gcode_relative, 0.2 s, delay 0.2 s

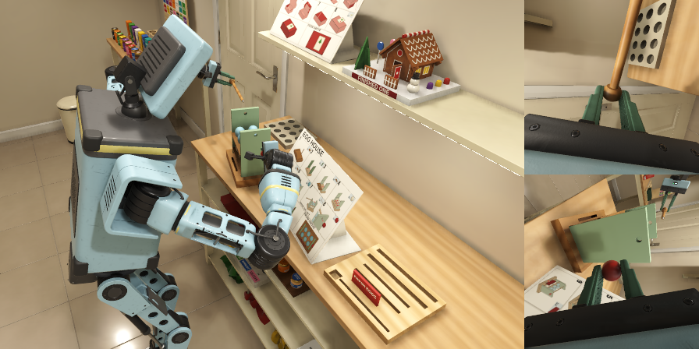R 489 34 216, 16 89 -43, 8 42 90, 27. L 566 602 273, 90 -13 -41, -40 7 -91, 24. Base. Camera -22 -1081 999, 33 74 -58, 92 -40 1

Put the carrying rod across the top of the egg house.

T1 G91 G1 X-0.8 Y6.7 Z1.2 A4.8 B12.3 C-2.0 S1.6
T2 G91 G1 X0.0 Y0.0 Z0.0 A0.0 B0.0 C0.0 S0.0
